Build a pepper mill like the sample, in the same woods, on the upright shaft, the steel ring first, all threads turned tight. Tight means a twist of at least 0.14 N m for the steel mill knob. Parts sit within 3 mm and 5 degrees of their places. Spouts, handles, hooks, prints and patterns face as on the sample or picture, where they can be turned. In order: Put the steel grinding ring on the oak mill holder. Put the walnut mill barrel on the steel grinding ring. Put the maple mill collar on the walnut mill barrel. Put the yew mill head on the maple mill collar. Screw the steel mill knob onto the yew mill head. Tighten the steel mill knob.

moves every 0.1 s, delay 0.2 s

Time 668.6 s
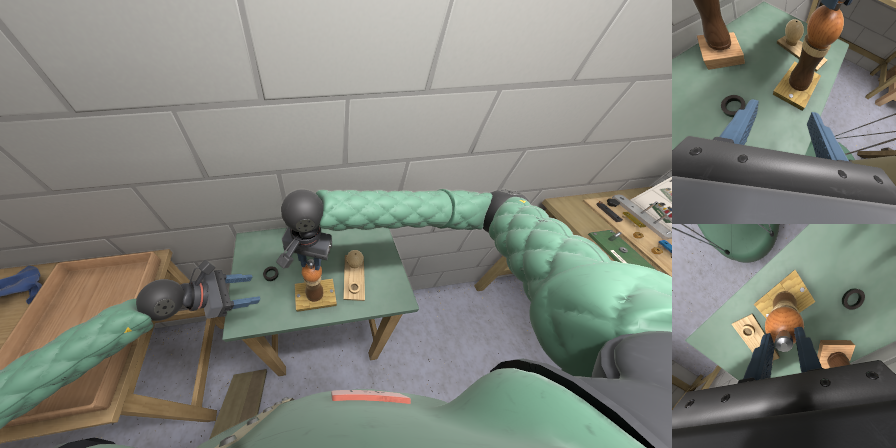C549 R486648339501600500401501516028e609611357 L445663330572557540548500412065e325616212 E491549

R502499499500444500500e500475511
R501499499500444501500
R501498500500444501500
R501498499500445500500
R501498499500444500500e496476510
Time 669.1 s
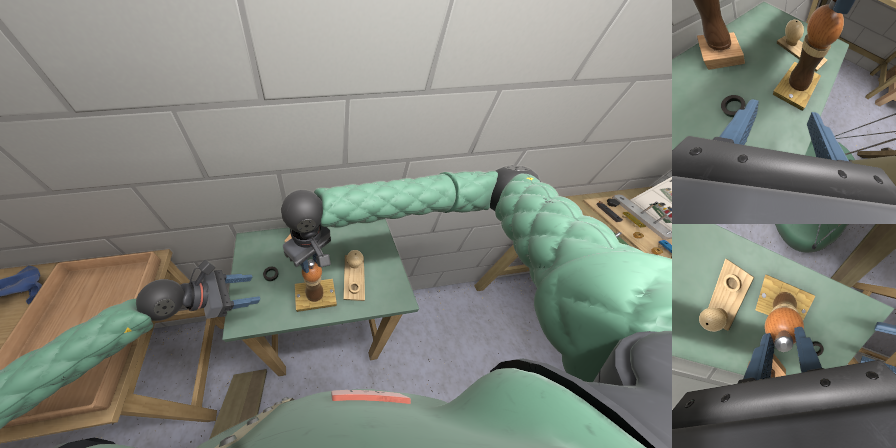C549 R486648339500600500435500424028e609598363 L445663330572557540548500412065e325616212 E491549

R501498499500446500500
R501498499500446500500
R501498499500444500500
R502499499500445500500
R501499499500445500500e496479507
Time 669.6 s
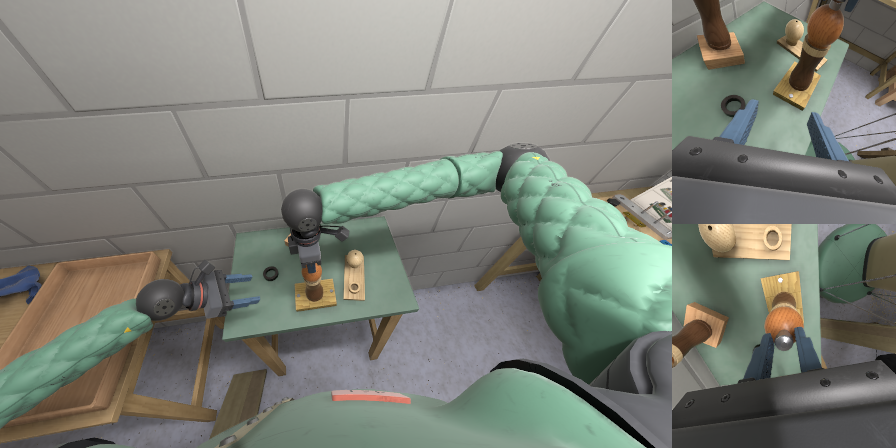C549 R486647339500600500532500405028e608586367 L445663330572557540548500412065e325616212 E491549

R501499499500444500500
R501498499500446500500
R501498499500445500500
R502498499500445500500
R502499498500446500500e495480505
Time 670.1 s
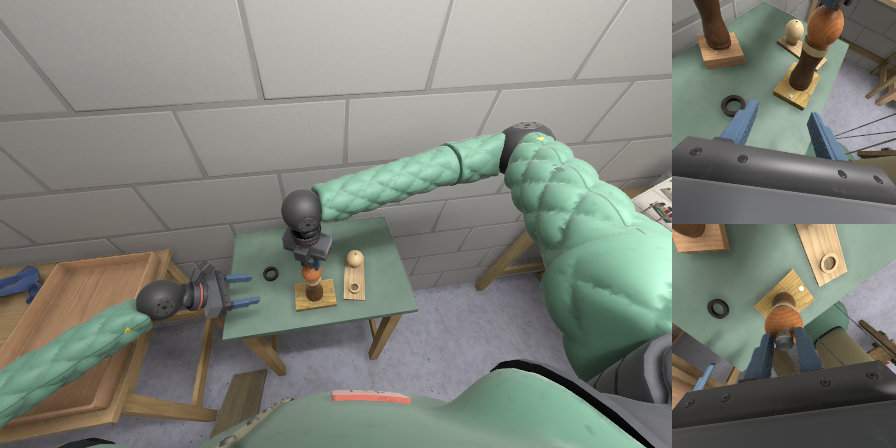C549 R486647339500600500597500478028e606576370 L445663330572557540548500412065e325616212 E491549

R501498499500445501500
R501499499500444500500
R501499499500444500500
R501498499500445500500
R501498499500449500500
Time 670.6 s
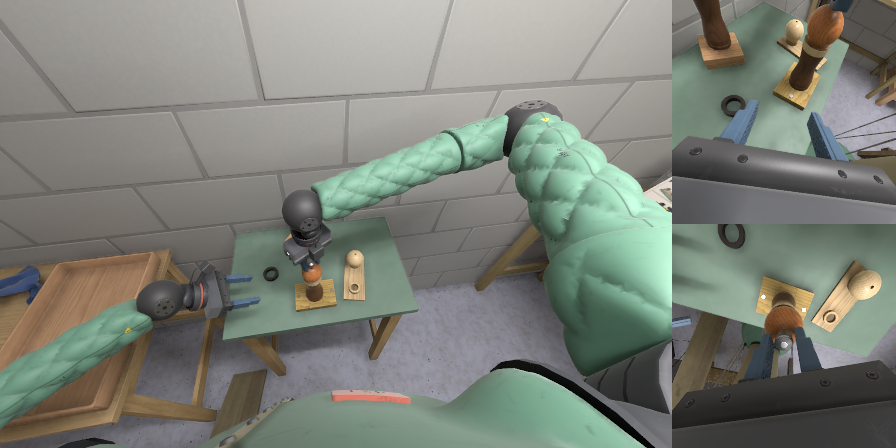C549 R486648339500600500570500572028e604566372 L445663330572557540548500412065e325616212 E491549

R501498499500468500500
hold
hold
R502499499500500500472
hold
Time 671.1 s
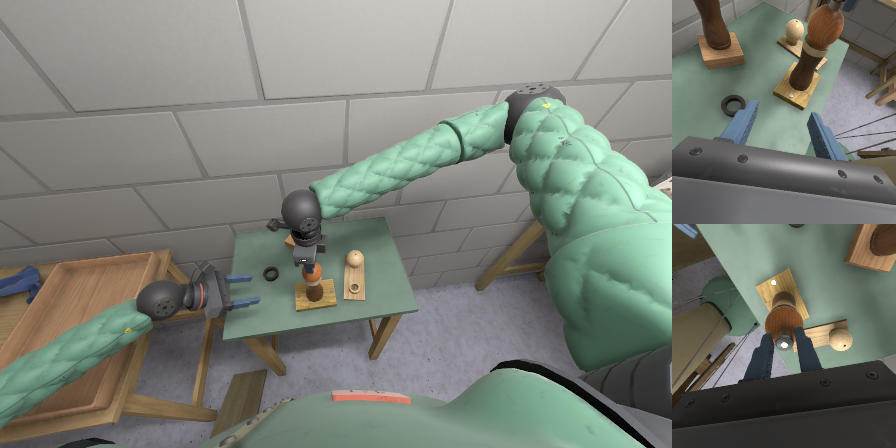C549 R486647339500600500507500600028e602560374 L446663330572557540548500412065e326616212 E491549

R501499499
hold
R501499499500504501500
R501499499500523501500e501505499
R501499499500543500500
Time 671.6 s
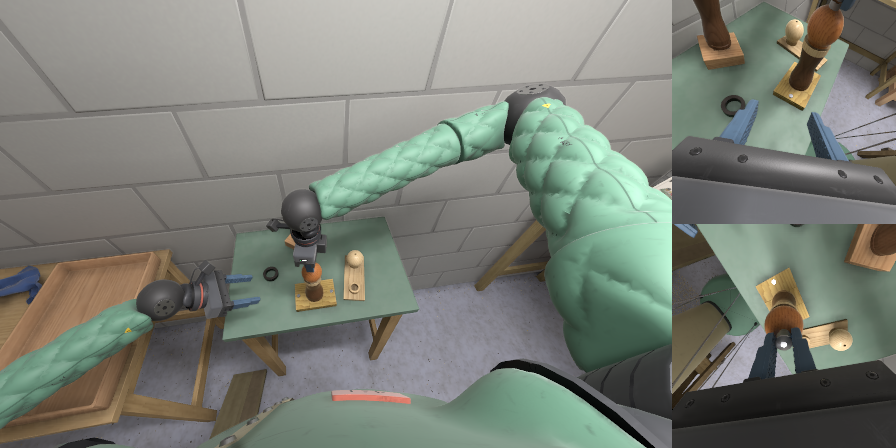C549 R486647339500600500508500600020e602560374 L445663330572557540548500412065e325616212 E491549

R501499499500552500500
R501499499500554500500
R501499499500555500500
R501499499500555500500
R501499499501555500500
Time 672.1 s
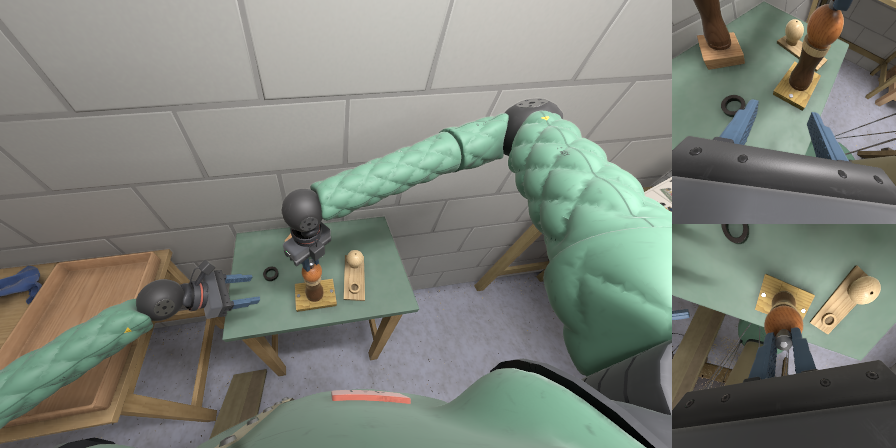C549 R486647339500600500579500561020e604566372 L446663330572557540548500412065e325616212 E491549

R501499499501556500500e501519496
R501499499500556500500
R501499499500556500500
R501499499500555500500e502517496
R501499499500555500500
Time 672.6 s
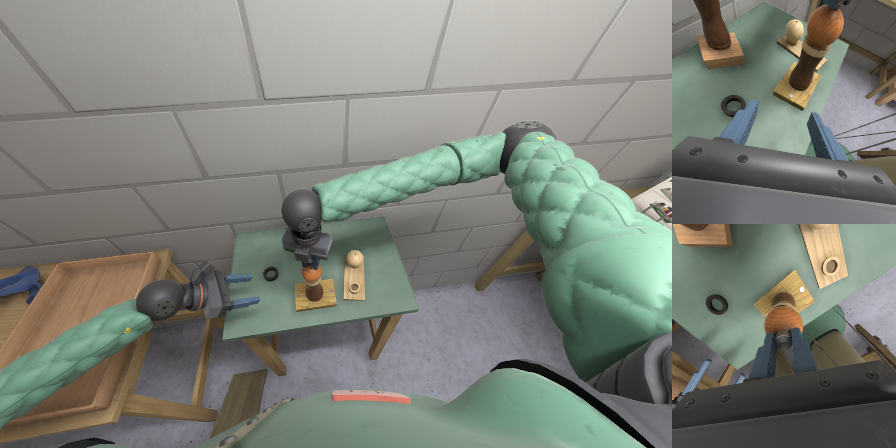C549 R486647339500600500593500464020e607576370 L445663330572557540548500412065e325616212 E491549

R502499499500556500500
R502499499500556500500
R501500499500557500500
R501500499500556500500
R501500499500556500500e500521493
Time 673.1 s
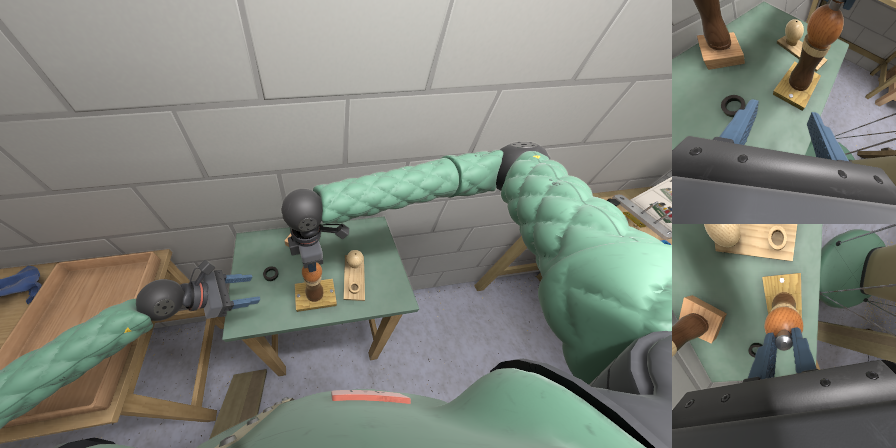C549 R486647339500600500519500402021e608586367 L446663330572557540548500412065e325616212 E491549

R501500499500557500500
R501500499500556500500
R501500499500557500500
R501500499500556500500e498522491
R501501499500557500500
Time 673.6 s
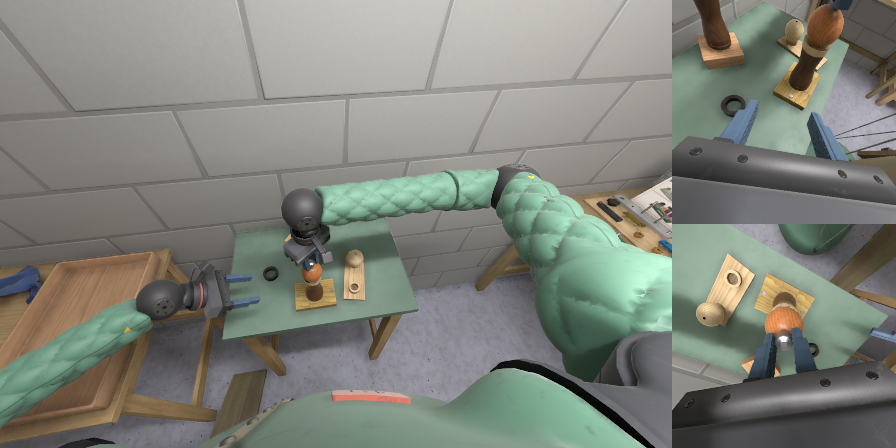C549 R486647340500600500426500432021e609598363 L445663330572557540548500412065e325616212 E491549

R501501499500556500500
R501501498500555500500
R501501498501557500500e496525488
R501501499501553500500
R501501499500533500500
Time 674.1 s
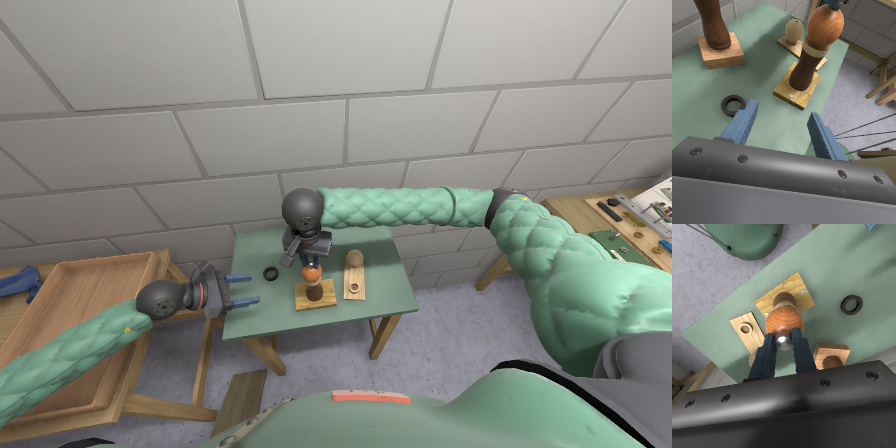C549 R486647339500600499404500528021e609611357 L445663330572557540548500412065e325616213 E491549

R501501499500513500500
hold
hold
R501500499500513500500e501487507
R501500499500526500500e500489506
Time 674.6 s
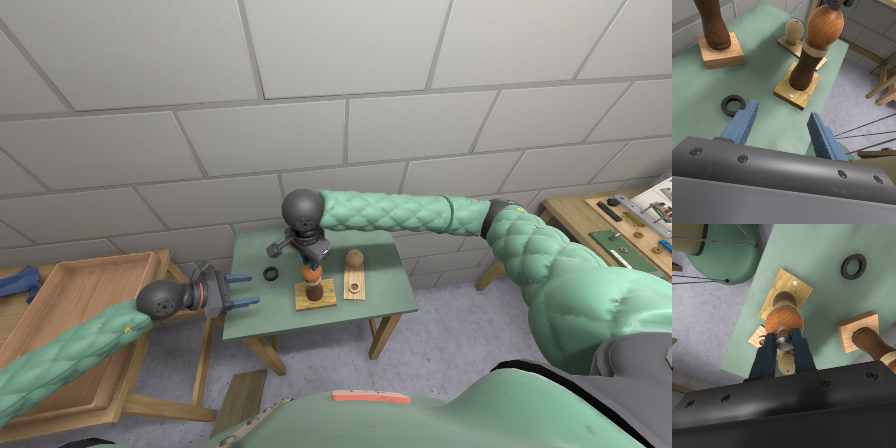C549 R486647340500600500423500563020e608617354 L445663330572557540548500412065e325616213 E491549

R501500499500531500500
R501500499500530500500
R501500499500519500500
hold
hold
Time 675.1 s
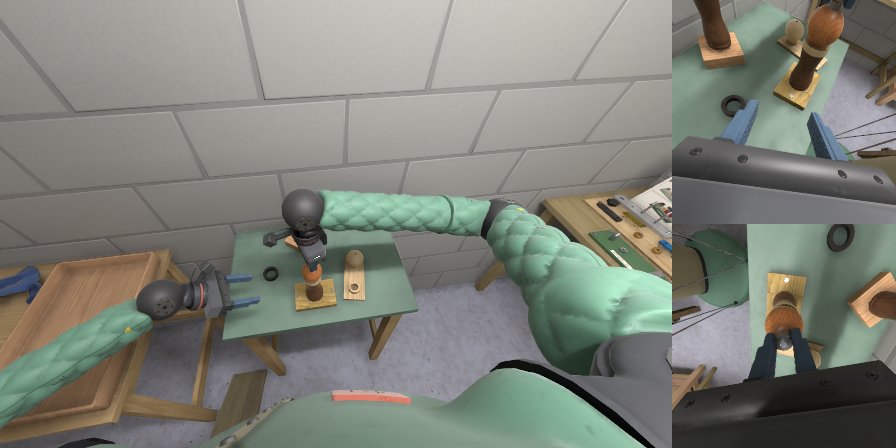C549 R486647340500600499456501590021e608617353 L445663330572557540548500412065e325616212 E491549

R501500499500501500514
hold
hold
hold
R501496498
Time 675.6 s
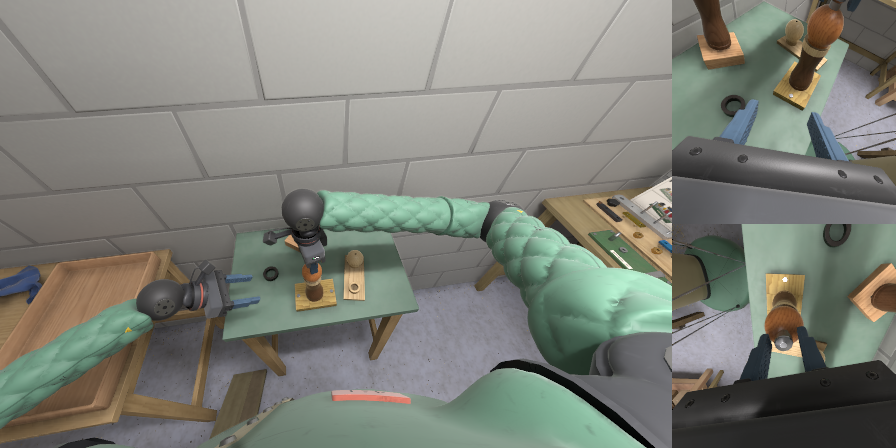C549 R486648340500600499459501591034e608618353 L445663330572557540548500412065e325616212 E491549

R501485498e497492507
R502471499500500500540
R510460501501499500540e503477512
R521457502500499500540e518460514
R537464505500500501540e537457505
R547477506500501500540e548469492
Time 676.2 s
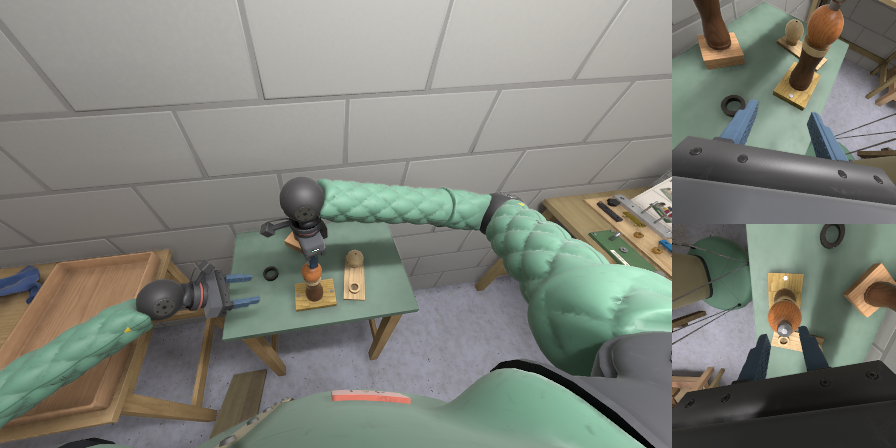C549 R487637340500600500459500591049e608613356 L446663330572557540548500412065e326616212 E491549

R544486505e543484485
R533490504e531489487
R517495502
hold
hold
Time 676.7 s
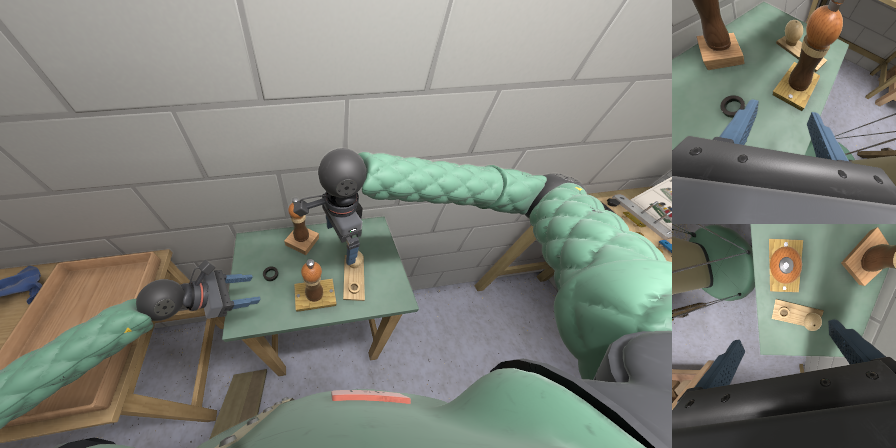C549 R506626343500600500459500591110e628598353 L445663330572557540548500412065e325616213 E491549

hold
hold
hold
hold
hold
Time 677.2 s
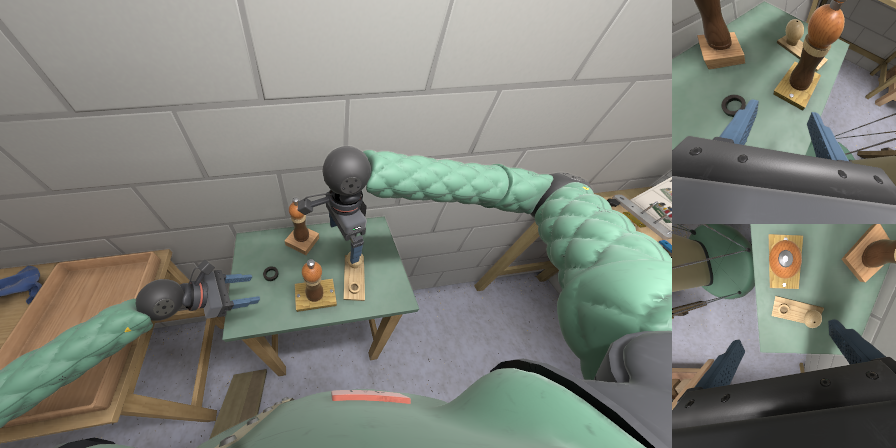C549 R508625343500600500459500591110e630597353 L445663330572557540548500412065e325616212 E491549

hold
hold
hold
hold
hold
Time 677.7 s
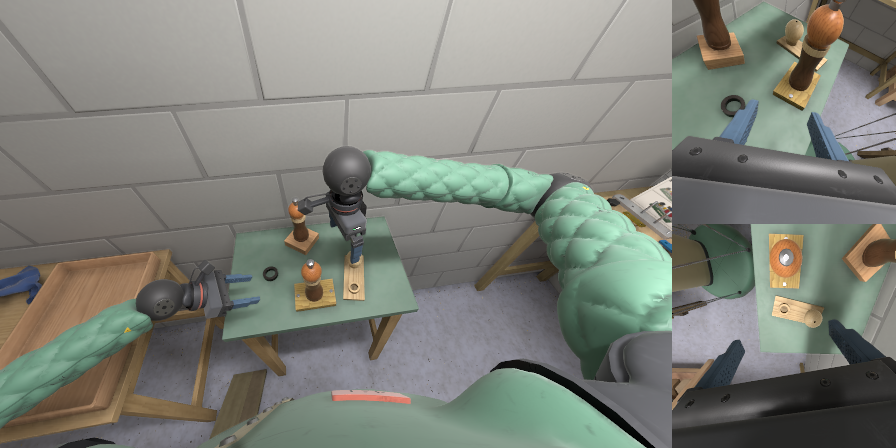C549 R508625343500600500459500591110e630597353 L445663330572557540548500412065e325616212 E491549

hold
hold
hold
hold
hold
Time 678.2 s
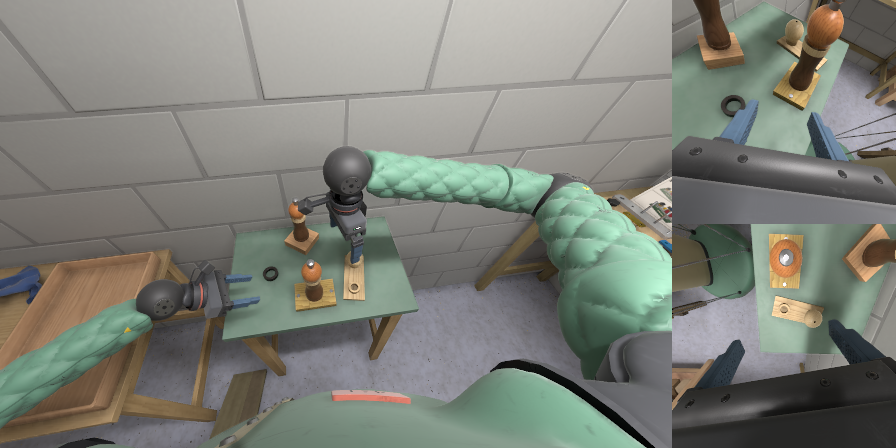C549 R508625343500600500459500591110e630597353 L445663330572557540548500412065e325616212 E491549

done
